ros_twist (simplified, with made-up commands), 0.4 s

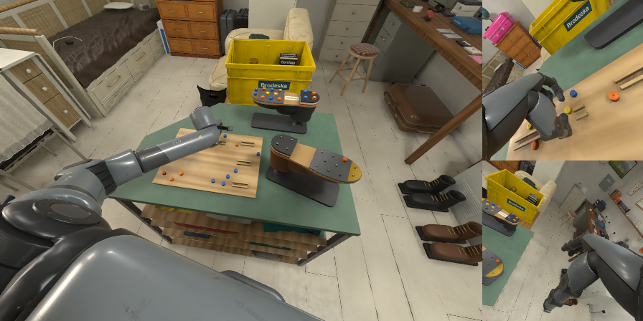R 505 -335 1282, 0 0 -100, 100 0 0, 96, tips 17 -13 122, 29 106 123, 6 107 125, -18 107 121. L 631 340 761, -1 1 -100, -95 -32 0, 14, tips 17 -25 107, 26 -67 109, 6 -44 75, -13 -40 67. Base. Head 21 53. Camera 120 27 1365, 57 22 -79, 36 -93 0

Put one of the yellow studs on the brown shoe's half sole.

right_twist: {linear: {x: 0.000, y: 0.000, z: 0.000}, angular: {x: 0.00, y: 0.00, z: 0.00}}
right_gripper: {position: 0.096}
right_thumb: {thumb_x: 0.000, thumb_y: 0.000, thumb_z: 0.000}
right_index: {index_x: 0.000, index_y: 0.000, index_z: 0.000}
right_middle: {middle_x: 0.000, middle_y: 0.000, middle_z: 0.000}
right_ring: {ring_x: 0.000, ring_y: 0.000, ring_z: 0.000}
left_twist: {linear: {x: 0.000, y: -0.008, z: -0.014}, angular: {x: -0.01, y: -0.03, z: -0.02}}
left_gripper: {position: 0.014}
left_thumb: {thumb_x: 0.000, thumb_y: 0.000, thumb_z: 0.000}
left_index: {index_x: 0.000, index_y: 0.000, index_z: 0.000}
left_middle: {middle_x: 0.000, middle_y: 0.000, middle_z: 0.000}
left_ring: {ring_x: 0.000, ring_y: 0.000, ring_z: 0.000}
cmd_vel: {linear: {x: 0.000, y: 0.000}, angular: {z: 0.000}}
head: {pan: 0.00, tilt: 0.00}
